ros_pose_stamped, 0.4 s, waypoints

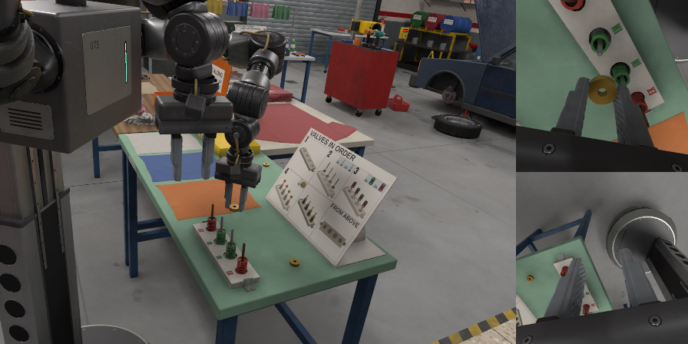R 419 -291 411, 0 0 -100, -87 -50 0, 36. L 438 65 164, 0 0 -100, -99 15 1, 27. Base. Camera 593 -883 697, -10 91 -41, 98 16 11
right_pose: {position: {x: 0.4193, y: -0.2914, z: 0.4114}, orientation: {x: -0.866, y: 0.499, z: -0.001, w: 0.001}}
right_gripper: {position: 0.0359}
left_pose: {position: {x: 0.4375, y: 0.0647, z: 0.1640}, orientation: {x: 0.652, y: -0.759, z: -0.003, w: 0.000}}
left_gripper: {position: 0.0268}
base: {forward: 0.0000, left: 0.0000, turn_left: 0.000}

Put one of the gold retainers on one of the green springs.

right_pose: {position: {x: 0.4191, y: -0.2907, z: 0.4117}, orientation: {x: -0.866, y: 0.499, z: -0.001, w: 0.001}}
left_pose: {position: {x: 0.4411, y: 0.0438, z: 0.1640}, orientation: {x: 0.652, y: -0.758, z: -0.001, w: 0.001}}
left_gripper: {position: 0.0000}
